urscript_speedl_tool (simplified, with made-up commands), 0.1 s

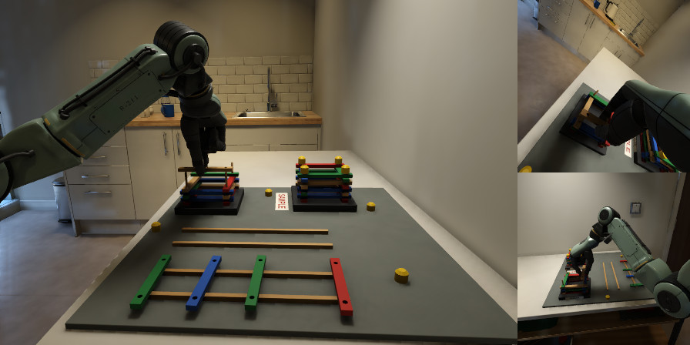R -127 170 683, 1 100 0, 12 0 99, 1, tips 20 42 148, 22 69 150, 8 54 76, -13 51 67. Base. Camera 284, 0 26 96, 100 2 0

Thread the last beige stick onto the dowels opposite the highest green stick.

speedl(in_tool([0.000, 0.002, 0.023, 0.00, 0.00, 0.00]), a=5)
rq_move(255)
set_thumb([0.000, 0.000, 0.000])
set_index([0.000, 0.000, 0.000])
set_middle([0.000, 0.000, 0.000])
set_ring([0.000, 0.000, 0.000])
set_base([0.000, 0.000, 0.00])
